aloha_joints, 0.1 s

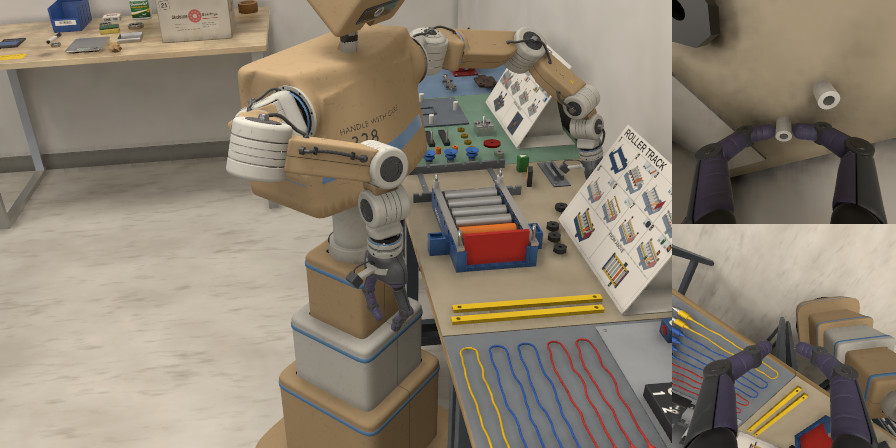R joints 117 48 -123 119 -70 9 -12, 342 -326 186, 0 0 -100, -98 18 0, 27, tips 0 -22 146, 0 21 147. L joints 76 67 -118 66 -36 4 26, 385 610 5, 25 9 -97, -34 94 0, 18, tips 0 17 130, 0 -17 131. Torso joints 576. Base. Camera 964 -1164 995, -57 65 -50, 77 63 -5
[1.332, 1.166, -2.064, 1.152, -0.620, 0.065, 0.457, 0.14, 0.000, 0.017, 0.130, 0.000, -0.017, 0.131, 2.049, 0.836, -2.151, 2.073, -1.229, 0.164, -0.212, 0.22, 0.000, -0.022, 0.146, 0.000, 0.021, 0.147, 0.576, 0.000, 0.000, 0.000]

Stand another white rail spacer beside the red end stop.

[1.331, 1.164, -2.064, 1.150, -0.618, 0.064, 0.458, 0.09, 0.000, 0.015, 0.130, 0.000, -0.012, 0.131, 2.049, 0.835, -2.151, 2.072, -1.229, 0.164, -0.213, 0.22, 0.000, -0.022, 0.146, 0.000, 0.022, 0.147, 0.576, 0.000, 0.000, 0.000]
